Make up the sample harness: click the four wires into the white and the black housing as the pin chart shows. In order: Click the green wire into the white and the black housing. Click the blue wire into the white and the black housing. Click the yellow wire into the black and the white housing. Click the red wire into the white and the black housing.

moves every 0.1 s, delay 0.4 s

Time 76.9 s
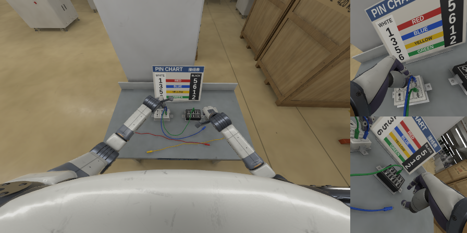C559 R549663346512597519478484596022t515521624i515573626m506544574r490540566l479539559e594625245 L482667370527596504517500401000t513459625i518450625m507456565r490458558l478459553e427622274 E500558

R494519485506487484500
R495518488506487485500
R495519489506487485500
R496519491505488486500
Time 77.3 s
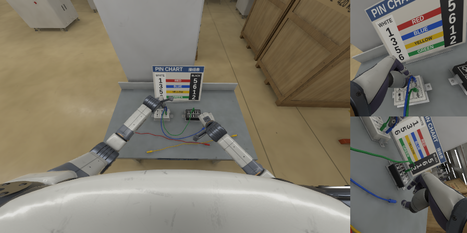C559 R548669340528591530459484589022t515521624i515573626m506544574r490540566l479539559e596625240 L482667370527596504517500401000t513459625i518450625m507456565r490458558l478459553e427622274 E500558

R497518493505490488500
R499512496503493492500
hold
hold
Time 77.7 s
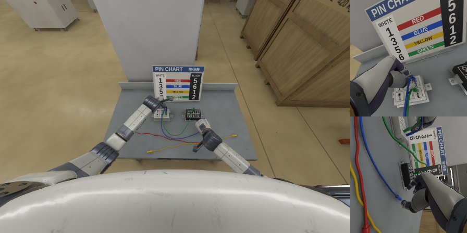C559 R546675336539582542441487580022t515521624i515573626m506544574r490540566l479539559e596625236 L482667370527596504517500401000t513459625i518450625m507456565r490458558l478459553e427622274 E500558

R500500500
hold
hold
hold
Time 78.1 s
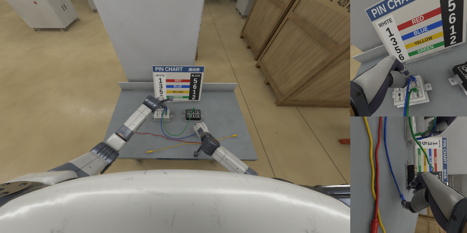C559 R546679335543576549433490574022t515521624i515573626m506544574r490540566l479539559e596625234 L482667370527596504517500401000t513459625i518450625m507456565r490458558l478459553e427622274 E500558

R501499500
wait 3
R500505500503502496500t500504500i500493499
R500510500506504492500e481509492
R499513499507505492500i500494500e477510491
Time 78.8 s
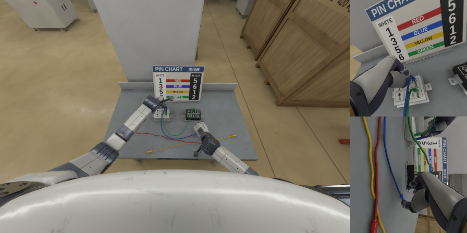C559 R546679335543576548434490574022t515521624i515573626m506544574r490540566l479539559e596625234 L482667370527596504517500401000t513459625i518450625m507456565r490458558l478459553e427622274 E500558

R499512499506503494500t500503500i500496500
R500510499503502496500t500503500i500496500
R500506500t500503500i500495500
R500503500t500503500i501496500
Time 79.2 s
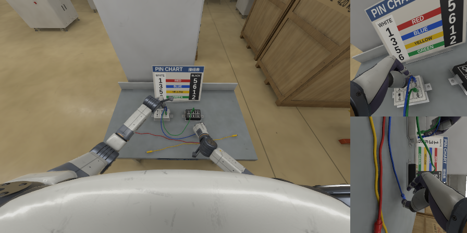C559 R546680335548572550435491575017t515524624i515568625m506544574r490540566l479539559e592627233 L482667370527596504517500401000t513459625i518450625m507456565r490458558l478459553e427622274 E500558

R500503500t500504500i500496500
R500504500i500495500
Rt501504500
R501503500t502504500i500495500
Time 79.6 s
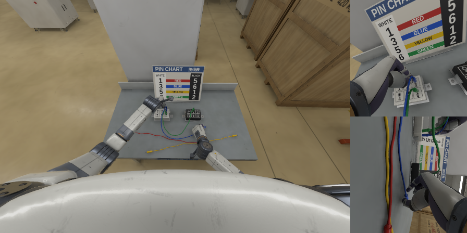C559 R546684335554567552437491577011t515527624i515563626m506544574r490540566l479539559e587629231 L482667370527596504517500401000t513459625i518450625m507456565r490458558l478459553e427623274 E500558

Rt503505500i501494500
R501502500t503505500i501494500
Rt503505500i501493499
Rt502504500i501492498
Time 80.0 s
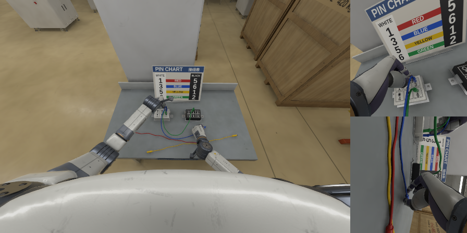C559 R546685335554566552437491577006t512530624i516558626m506544574r490540566l479539559e587629232 L482667371527596504517500401000t513459625i518450625m507456565r490458558l478459553e427623274 E500558

Rt502505500i501492498
Rt502505500
Rt502505500
Rt502506500
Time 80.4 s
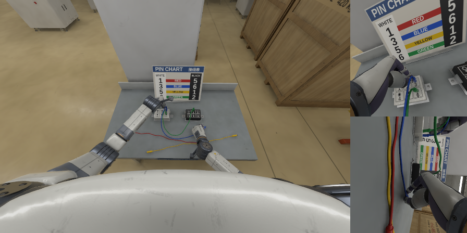C559 R546685335554566552437491577000t513535624i516554626m506544574r490540566l479539559e587629231 L482667371527596504517500401000t513459625i518450625m507456565r490458558l478459553e427623274 E500558

Rt502507500
Rt502508499
R501500500t503506498m500500499
R501495500t503509497i502490497m500500497r500500498l500500498
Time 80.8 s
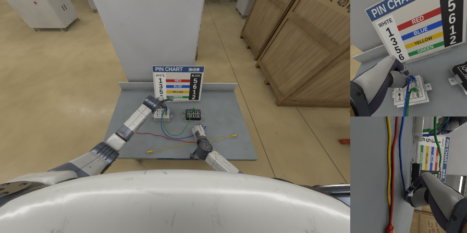C559 R546685335554566552437491577000t513537625i516552626m506544574r490540566l479539559e587629231 L482667371527596504517500401000t513459625i518450625m507456565r490458558l478459553e427623274 E500558

R500489500r500500497l501500497
R499485499t502508498i501492498m500500497
R499487499t502508498m500500497r500500497l501501497
Rm500500497r500501498
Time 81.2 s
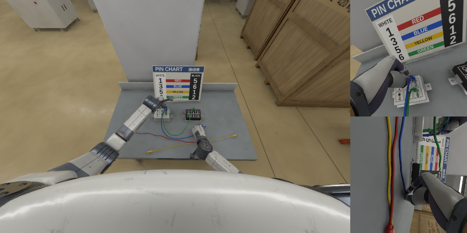C559 R546684335554567552437491577000t513539625i516553626m506544574r490540566l479539559e587629231 L482667370527596504517500401000t513459625i518450625m507456565r490458558l478459553e427622274 E500558

L501500500
R500500500r500501499
hold
hold
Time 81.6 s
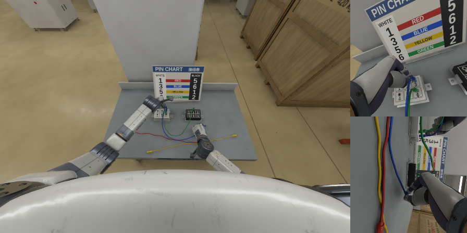C559 R546680334554567552437491577000t513538625i517552626m506544570r490540562l479540556e589628231 L482667370527596504517500401000t513459625i518450625m507456565r490458558l478459553e427623274 E500558

hold
R501499500500500502500
R501495501498502507500 L497498499500500499500t502494498i500506498m500500501r500500501l501500501
R503491503496505513500 L494496498500500498500t502505499i499494500m500501504r500500502l500500502
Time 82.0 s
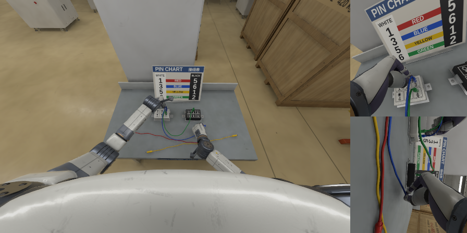C559 R546680334554567552437491577000t513538625i517552626m506544569r490541561l479540555e589628231 L482667370527596504517500401000t513459625i518450625m507456565r490458558l478459553e427623274 E500558

R504485506495507517500 L490495498501500497500t502516500i498481501m500500506r500502507l501502504
R506481509494508519500 L488495498501500497500t502518499i498478500m500500506l500501503
R506476513494508519500 L486495499501500496500m500500505
R506474516494508519500 L486495499500500496500m500500502r500500502l500500502
R506473519495508519500 L486495498500500496500m500500502
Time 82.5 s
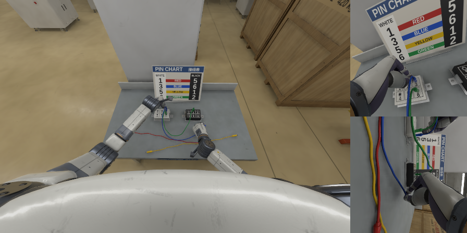C559 R545679334551570550439489578000t513538625i517552626m506544569r490541561l479540555e590628231 L482666370528596504517500401000t513460625i517450625m507456566r490458559l478459553e426623274 E500558

R506474521495507519500 L486495497501500497500
R505474523494507518500 L486495497501500497500l500500501
R503476524494507519500e508494525 L485495497501500497500l500500501
R501478524494508519500 L485496498500500497500
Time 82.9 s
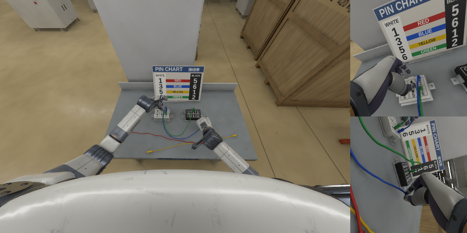C559 R547671339534586538453481586000t513538625i517552626m506544569r490541561l479540555e594626235 L477664370533594505517500401020t515477624i516429625m507456573r490460565l478460557e421622271 E500558

R500483524494508519500 L484497497500500497500
R498486523494508518500 L485496497500500496500
R497491522494507518500 L485497497501500496500l501501501
R496495519495507519500 L486497498501500496500
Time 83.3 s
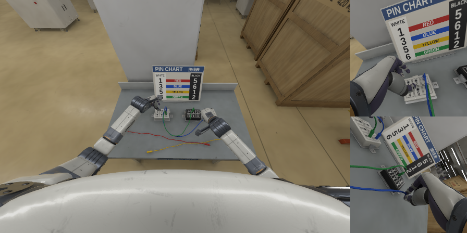C559 R548661347515594529466477591000t513538625i517552626m506544569r490541561l479540555e597624243 L472662369537593506517500401022t515479624i515428625m507456574r490460566l478460558e416622269 E500558

R496499517495508519500 L486498498501500497500
R496500513495508519500 L486497498500500497500
R497501509494508518500 L486498497500500497500
R497501505494507519500 L487498497501500496500
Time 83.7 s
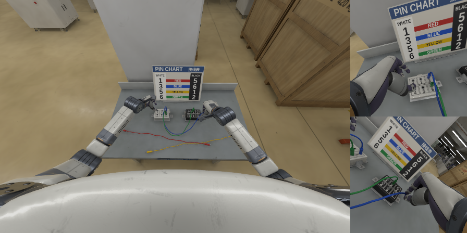C559 R547656355494598521481479596000t513538625i517552626m506544569r490541561l479540555e596623251 L466660367541591507517500401022t515479624i515428625m507456574r490460566l478461559e411621266 E500558

R497501503495507519500 L488499497501500496500
R497502501495508518500 L489500498500500497500
R497503500494508518500 L490500498500500497500
R498507500494507519500 L491501498500500497500
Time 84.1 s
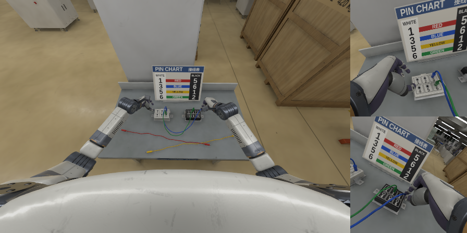C559 R544655360472595515496483598000t513538625i517552626m506544569r490541561l479540555e593624254 L461659366545589507517500401022t515479624i515428625m507456574r490460566l479461560e407620264 E500558

R500511500495507518500 L491502498501500496500
R500517499496506514500 L492503499501500495500
R500519500497504509500 L493505499501500494500
R500514500 L495504499
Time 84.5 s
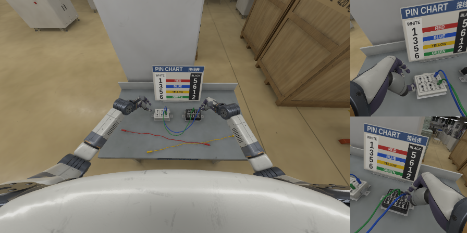C559 R542656361451586512509491599000t513538625i517552626m506544569r490541561l479540555e591625253 L457659366549587508517500401022t515479624i515428625m507456574r490460566l479461560e403619262 E500558

hold
hold
hold
R501502495
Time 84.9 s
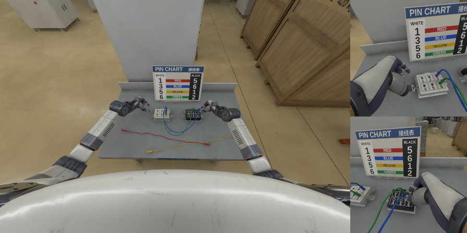C559 R542661361436576512518499598000t513538625i517552626m506544569r490541561l479540555e589627251 L454660365554584509517500401022t515479624i515428625m507456574r490460566l479461560e401618260 E500558

R501503492
R502504493
R503503498
R504503501
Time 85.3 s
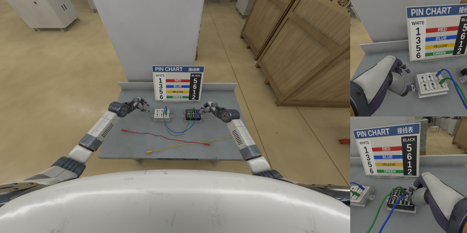C559 R542662361435575512518500598000t513538625i517552626m506544569r490541561l479540555e589627251 L453661365555583509517500401022t515479624i515428625m507456574r490460566l479461560e400618259 E500558

R504503501
R503503501
R503502501
R503501502499500496500
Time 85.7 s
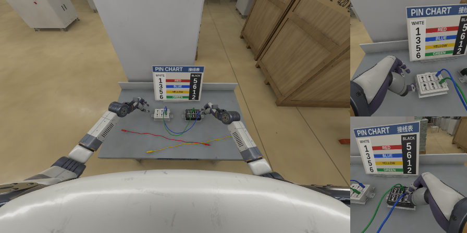C559 R542663359435575512518500598000t513538625i517552626m506544569r490541561l479540555e590627249 L453661365555583509517500401022t515479624i515428625m507456574r490460566l479461560e400618259 E500558

R501500503498500492500
R495500505497500487500
R490500507497500485500
R491500509497500483500
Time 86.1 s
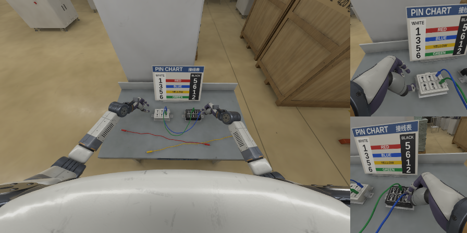C559 R544664359435575512518500598000t513538625i517552626m506544569r490541561l479540555e590626249 L453661365555583509517500401022t515479624i515428625m507456574r490460566l479461560e400618259 E500558

R496501510497500483500
R500503506497500483500
R502504501496500484500t502509497m500500499
R500505498497500487500t502510497i501492497r499501499l500500499
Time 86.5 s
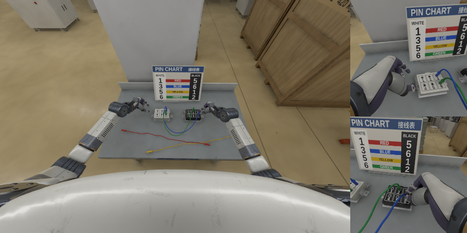C559 R543664360444582510518500598000t513538625i517552626m506544569r490541561l479540555e587627252 L453661365555583509517500401022t515479624i515428625m507456574r490460566l479461560e400618259 E500558

R499506498498500491500i501491497m500500498r499501498
R498506499t502511497l500501498
Rt502512497m500501498
hold
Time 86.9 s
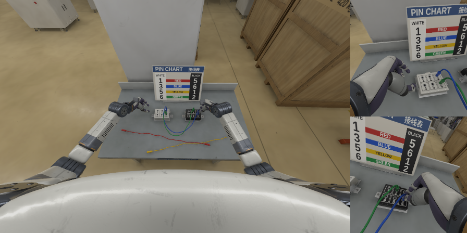C559 R543664363465594507518500598000t513538625i517552626m506544568r490541561l479540555e584627258 L453661365555583509517500401022t515479624i515428625m507456574r490460566l479461560e400618259 E500558

Ri502490497r500500499
hold
R501507499t502510497i501491497
R501509499i501491497m500499501l500500501
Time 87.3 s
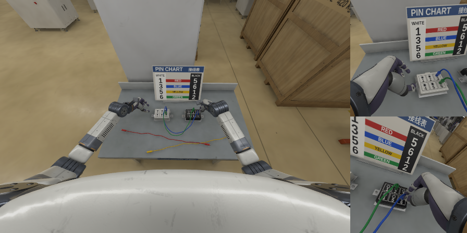C559 R543665363473596505518499598000t513538625i517551626m506544566r490542559l479541553e582627259 L453661365555583509517500401022t515479624i515428625m507456574r490460566l479461560e400618259 E500558

R501511499t502509498i501492498r500500501
R501512498t502509498m500499502r500500502l500499502
R501514498t502508498i501493498m500500502
R501516498r500500502
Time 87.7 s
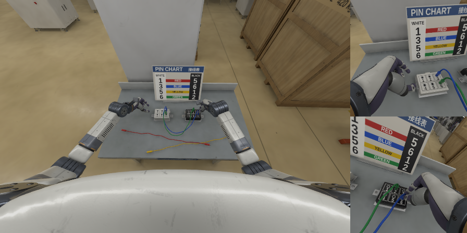C559 R543665363473596505518500598000t514538625i517552626m506545566r490542558l479541553e582627259 L453661365555583509517500401022t515479624i515428625m507456574r490460566l479461560e400618259 E500558

R501517498m500500502l501500501
R501516498
R502516498 L501501502
R502516498i501494498
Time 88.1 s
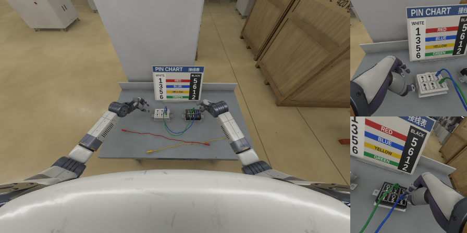C559 R543665363472596506518499598000t514538626i517552626m506544567r490541560l478541554e582627259 L453660365555583509517500401022t515479624i515428625m507456574r490460566l479461560e400618260 E500558

Rr500499501
R502516498
hold
Rl500500501
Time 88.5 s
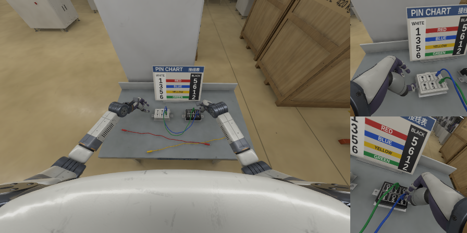C559 R543666364472596507518498598000t513538625i517552626m506544569r490541561l479540555e582627259 L453660365555583509517500401022t515479624i515428625m507456574r490460566l479461560e401618260 E500558

R502514498t502511497i501491497r500501499l500499500
R502510498t502512497m500500498r500501498l500500499
R502506498i501490497l500501498
R501504498m500500497r500501498
R501501498m500501498r500501498l501501498
R502499499
R502499499
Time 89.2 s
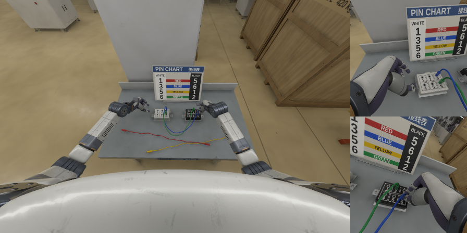C559 R543666363472596506518499598000t514537626i518551626m506544569r490541561l478540556e582627259 L453660365555583509517500401022t515479624i515428625m507456574r490460566l479461560e401618260 E500558

Rm500500499
hold
hold
Rt502509497i501493497m500500501
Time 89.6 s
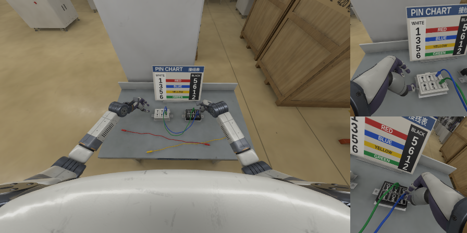C559 R543666362473596505518500598000t514538626i517552626m506544566r490542559l479541554e582627258 L453661365555583509517500401022t515479624i515428625m507456574r490460566l479461560e400618259 E500558

Rt501499499i499504500m500499504r500499503l501499502 L500500500
Rt501488499i498516500m500499507r500498504l501498503
Rt502483499i498519500m500499508r500499503l500499503
R500499500t501484499i498518499r500500502
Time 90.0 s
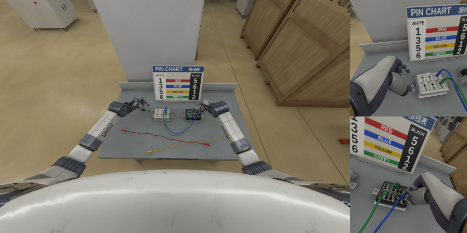C559 R543665362473596505518500598000t514538626i517552626m506544565r490542559l479541553e582627258 L453661365555583509517500401022t515479624i515428625m507456574r490460566l479461560e400618259 E500558

Rt500491499i499509499r500500502l500500502
Rt500497500i500503500l500500502 L500500500
Rr500500502
R502498500i500499500r500500502l500500502 L498498499
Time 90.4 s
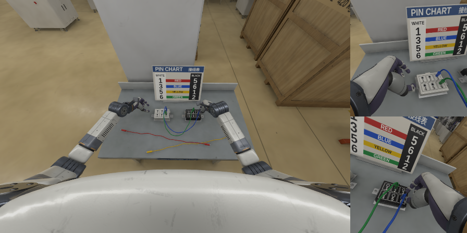C559 R543666362473596505518500598009t515530625i516564626m507543572r490541562l479540556e582627258 L453661365555583509517500401022t515479624i515428625m507456574r490460566l479461560e400618259 E500558

R506494498 L495494498
R514489495 L492489493
R521485491 L489486487e483492489
R527485487500499497500 L491486479500500504500e483492485
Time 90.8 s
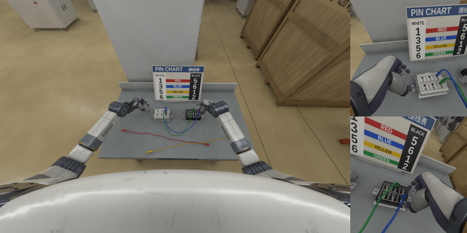C559 R543665362473596505518500598022t515521624i515573625m506543574r490541564l479540558e582627258 L453660365555583509517500401022t515479624i515428625m507456574r490460566l479461560e400618259 E500558

R528487484501498492500 L495489474499499510500
R528492482501496488500 L501493470498499515500
R528496480501495486500 L504497467498499518500
R528500480501495485500 L507501465498499520500
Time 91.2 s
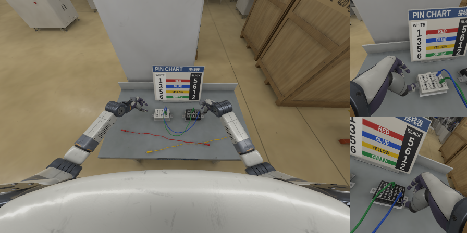C559 R547662360473596505518500598022t515521624i515572625m506543574r490541566l479540559e586626256 L451657363555583509517500401022t515479624i515428625m507456574r490460566l479461560e397616257 E500558

R527503478501495485500 L509505462497499520500
R527505477501495485500 L512508460497499520500
R527507476501495485500e523489478 L513510458497499520500
R527509476502496484500 L515512458498499521500
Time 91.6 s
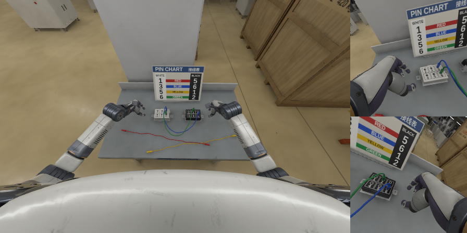C559 R559658354485599506514496599022t515521624i515572625m506543574r490541566l479540559e595624251 L449654352540591508518501402022t515479624i515428625m507456574r490460566l479461560e394616251 E500558

R527512475502496484500 L516514457498499521500
R526513476501495485500 L517516458497499520500e520513490
R525515476501495485500 L517518458497498520500e522513491
R524515477501495485500 L517519460497498520500
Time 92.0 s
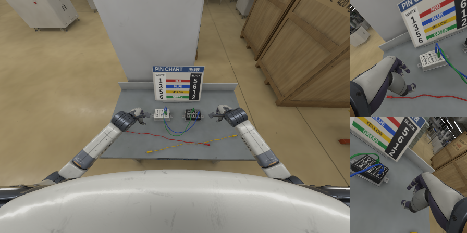C559 R570660346505600507506493600022t515521624i515572625m506543574r490541566l479540559e603621243 L452657337515599506519503402022t515479624i515428625m507456574r490460566l479461560e397619245 E500558

R522517478502496484500 L517520462497499521500
R520517480502495485500 L516520466498499520500
R517518481501495485500 L515521468498499520500
R515518484501495485500 L514521472497499520500
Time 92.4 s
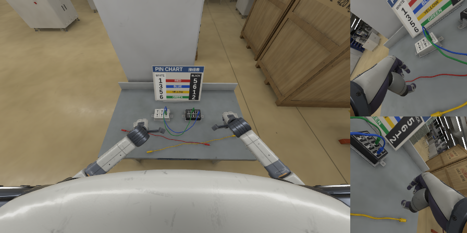C559 R579664338522597510499490600022t515521624i515572625m506543574r490541566l479540559e609616234 L457662323492600503520505402022t515479624i515428625m507456574r490460566l479461560e404624241 E500558

R512518486501496485500 L513520476497499520500
R509519489501496485500 L511519482498499520500e533509494
R506518491501496486500 L508520487498499518500e533508493
R503515495501496489500 L506516491498499514500
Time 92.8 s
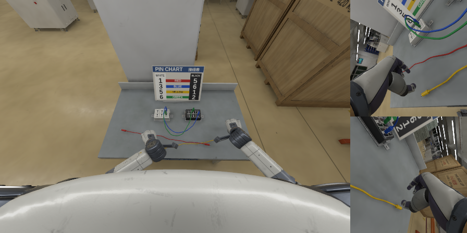C559 R589671329542590514490489599022t515521624i515572625m506543574r490541566l479540559e611614226 L463670307463593500520508402022t515479624i515428625m507456574r490460566l479461560e415629237 E500558

R502508497501498494500
hold
hold
hold
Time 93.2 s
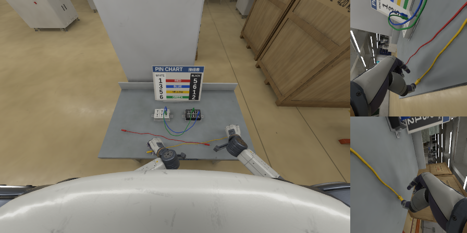C559 R594677324558580518482490598022t515521624i515572625m506543574r490541566l479540559e609615222 L466677299441580496519510402022t515479624i515428625m507456574r490460566l479461560e427633235 E500558

R499505500501501495500t500505500i500496500 L501506501499499505500t500496500i500505500
R499510501502502490500 L502511502498499510500
R498514501502502489500t500505500i500496500 L502514502498499511500t500496500
R499512501502502492500t500504500i500496500 L501513502498499508500t500497500i500505500
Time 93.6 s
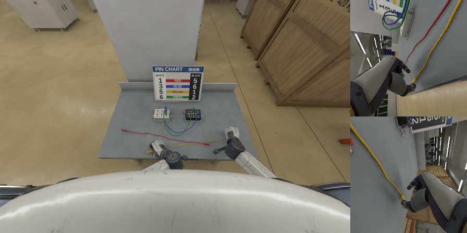C559 R594679324562576520480490597022t515521624i515572625m506543574r490541566l479540559e608616221 L467679298435576495519510402022t515479624i515428625m507456574r490460566l479461560e431633235 E500558

R499509500501501496500t500504500i500496500 L500510501t500497500i500505500
R499506499t500504500i500496500 L500506500t500497500i500505500
R500504500t500504500i500496500 L500504500500500500500t500497500i500505500
R500504500t500504500i500496500 L499504500t501497500i500505500
